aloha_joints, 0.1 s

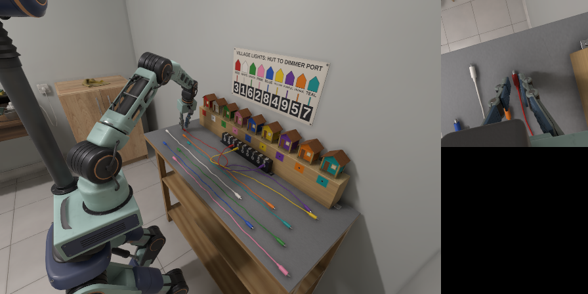R joints -26 49 18 72 4 50 -59, 520 450 43, -2 33 -94, 100 6 0, 21. Torso joints 281. Base. Camera 51 -600 598, 49 69 -53, 82 -57 2
[-0.451, 0.859, 0.305, 1.250, 0.066, 0.873, -1.034, 0.15, 0.281, 0.000, 0.000, 0.000]

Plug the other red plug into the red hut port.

[-0.441, 0.881, 0.310, 1.262, 0.063, 0.846, -1.057, 0.15, 0.281, 0.000, 0.000, 0.000]
